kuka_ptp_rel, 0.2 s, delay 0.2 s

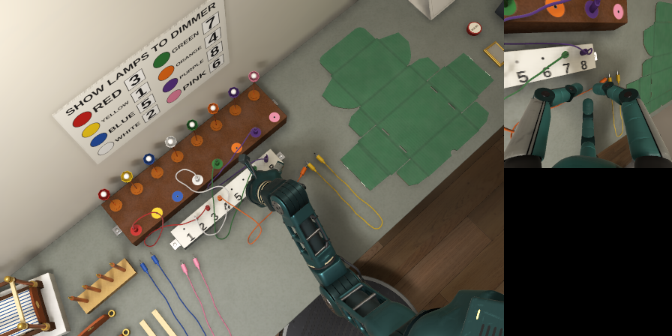R joints 31 19 109 11 -94 115, 459 -279 887, 0 -50 -87, -88 -41 24, 20, tips 0 -19 152, 15 9 153, -16 9 152. Torso joints 649. Base. Camera 352 89 2211, 13 -27 -96, -91 -41 0

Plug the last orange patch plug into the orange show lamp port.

PTP_REL {A1 -0.12, A2 -3.78, A3 -2.59, A4 -3.86, A5 8.06, A6 -1.21}
GRIP(19.9)
